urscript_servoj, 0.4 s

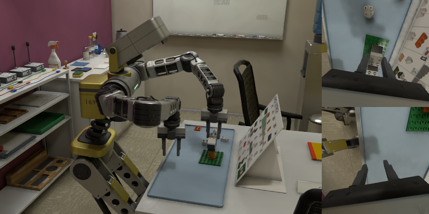R joints 105 53 -111 138 -90 78 -12, 291 -172 86, 0 0 -100, 100 9 0, 46. L joints 105 5 -110 78 -71 75 -30, 463 -25 109, 0 0 -100, 99 -14 0, 35. Torso joints 309. Base. Camera 411 -1483 742, -12 94 -33, 99 13 1
servoj([1.8381, 0.9282, -1.9337, 2.4147, -1.5778, 1.3546, -0.2041]) # right
rq_move(149) # right
servoj([1.8358, 0.0834, -1.9243, 1.3619, -1.2374, 1.3137, -0.5236]) # left
rq_move(174) # left
set_torso([0.309])
set_base([0.000, 0.000, 0.0000])

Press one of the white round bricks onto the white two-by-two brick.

servoj([1.8389, 0.0883, -1.9221, 1.3672, -1.2376, 1.3151, -0.5229]) # left
rq_move(149) # left
